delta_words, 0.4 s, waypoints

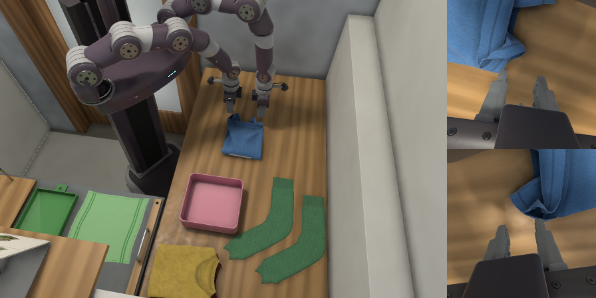R 23 1089 961, 1 100 0, -16 0 -99, 36. L 155 1091 938, 1 100 0, 5 0 100, 36. Base. Camera 1957, -1 83 56, 100 1 0

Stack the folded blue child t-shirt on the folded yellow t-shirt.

R left 3 up 24 near 21 open 10 L left 3 up 25 near 21 cw 2 open 10 B500500500
